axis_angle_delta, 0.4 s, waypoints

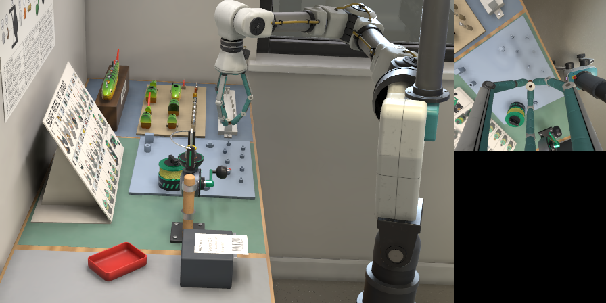R 500 -332 145, -1 0 -100, -73 69 1, 14, tips 0 -14 199, 12 7 199, -11 7 199. Camera 12 1514 951, 23 -88 -43, -96 -28 5

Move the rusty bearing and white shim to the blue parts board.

position: -0.1 -1.7 -6.9; rotation: -0.82 -0.57 0.04 0.4; gripper: 0.0; thumb: 0.0 0.5 -0.2; index: -0.6 -0.4 -0.2; middle: 0.5 -0.5 -0.2
